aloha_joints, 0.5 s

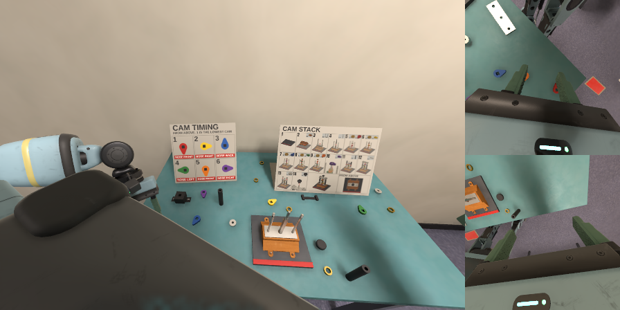R joints 128 58 -109 99 -74 93 15, 446 -344 316, 1 1 -100, 42 -91 -1, 109. L joints 83 103 -93 134 112 -78 81, 173 361 155, -28 -43 -86, -84 55 -1, 55. Torso joints 514. Base. Camera 92 39 598, 68 35 -65, 46 -89 0
[1.456, 1.793, -1.615, 2.336, 1.953, -1.356, 1.422, 0.50, 2.228, 1.004, -1.905, 1.724, -1.285, 1.619, 0.256, 0.99, 0.514, 0.000, 0.000, 0.000]

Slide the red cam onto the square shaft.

[1.363, 1.808, -1.931, 2.004, 2.095, -1.150, 1.004, 0.58, 2.227, 1.004, -1.906, 1.724, -1.285, 1.619, 0.255, 0.99, 0.514, 0.000, 0.000, 0.000]
